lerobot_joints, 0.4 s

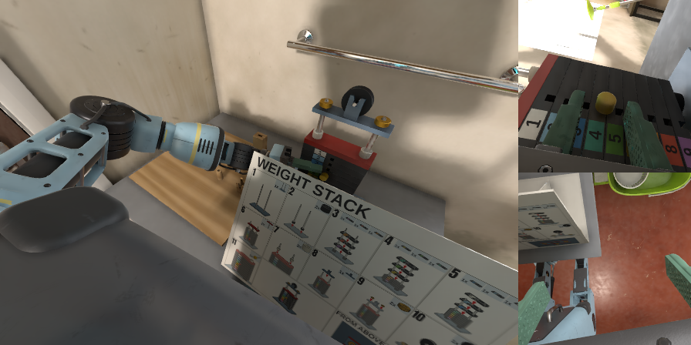R joints 148 67 -75 130 -47 114 -106, 280 -293 368, -1 0 -100, 0 -100 0, 110. L joints 106 41 -114 88 -148 -42 -47, 541 59 129, 14 -99 -1, 0 1 -100, 38. Torso joints 427. Base. Head 27 48. Camera 173 35 514, 60 30 -74, 45 -89 0
{"right_j1.pos": 147.7, "right_j2.pos": 67.4, "right_j3.pos": -74.9, "right_j4.pos": 129.8, "right_j5.pos": -47.4, "right_j6.pos": 113.9, "right_j7.pos": -106.2, "right_grip.pos": 100, "left_j1.pos": 105.6, "left_j2.pos": 41.1, "left_j3.pos": -114.1, "left_j4.pos": 88.4, "left_j5.pos": -148.2, "left_j6.pos": -42.3, "left_j7.pos": -47.4, "left_grip.pos": 35, "t1.pos": 427.2, "forward.pos": 0.0, "left.pos": 0.0, "turn_left.pos": 0.0, "pan.pos": 27.0, "tilt.pos": 48.0}

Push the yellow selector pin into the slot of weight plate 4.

{"right_j1.pos": 147.5, "right_j2.pos": 67.4, "right_j3.pos": -75.0, "right_j4.pos": 129.9, "right_j5.pos": -47.5, "right_j6.pos": 113.8, "right_j7.pos": -106.2, "right_grip.pos": 100, "left_j1.pos": 112.9, "left_j2.pos": 52.9, "left_j3.pos": -119.7, "left_j4.pos": 92.3, "left_j5.pos": -153.1, "left_j6.pos": -50.1, "left_j7.pos": -41.6, "left_grip.pos": 35, "t1.pos": 428.0, "forward.pos": -0.1, "left.pos": 0.1, "turn_left.pos": 0.0, "pan.pos": 26.9, "tilt.pos": 48.0}
